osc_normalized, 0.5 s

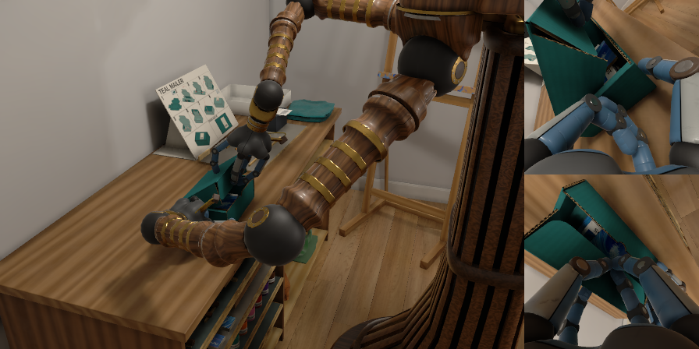R 604 15 129, 36 2 -93, -5 100 0, 2, tips 0 -11 179, 13 0 180, 0 11 179, -63 1 179. L 644 127 45, -2 -91 -40, -100 1 1, 154, tips 0 66 181, -28 0 107, -1 -108 176, 16 0 138. Base. Camera 46 1281 803, 32 -84 -43, -94 -35 0

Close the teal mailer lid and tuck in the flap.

[-0.095, -0.004, -0.146, -0.010, 0.053, 0.001, 1.00, 0.000, -0.008, 0.008, 0.000, 0.000, 0.000, 0.000, 0.000, 0.000, -0.040, -0.014, 0.002, 0.000, 0.000, 0.000, 0.000, 0.000, 0.000, -0.43, 0.000, 0.000, 0.000, 0.000, 0.000, 0.000, 0.000, 0.000, 0.000, 0.000, 0.000, 0.000, 0.000, 0.000, 0.000]
